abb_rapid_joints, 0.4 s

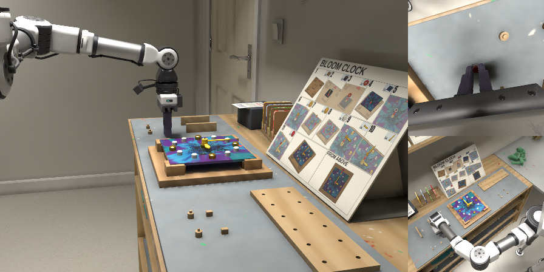R joints -59 98 102 87 81 78 3, 785 163 852, 0 0 -100, 49 87 0, 12. Torso joints 616. Base. Camera 42 -823 1182, 65 71 -27, 74 -67 0
MoveAbsJ [-59.2,98.5,102.1,87.4,80.9,78.5,3.1], vmax, fine, tool0;
g_MoveTo 11.9;
Set_torso [616.1];
Set_base [0.0,0.0,0.0];

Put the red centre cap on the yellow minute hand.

MoveAbsJ [-58.3,101.9,99.5,94.2,78.7,79.9,-4.5], vmax, fine, tool0;
g_MoveTo 0.1;
Set_base [0.0,-0.1,0.0];
